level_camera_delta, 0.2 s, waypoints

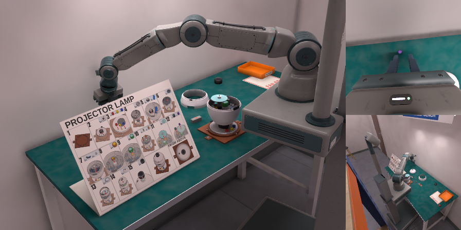R -310 727 1383, -19 95 23, 77 0 64, 28. Base. Camera 790, -2 48 88, 100 5 0

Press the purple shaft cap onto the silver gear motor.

R485511503501491502500 B500500500
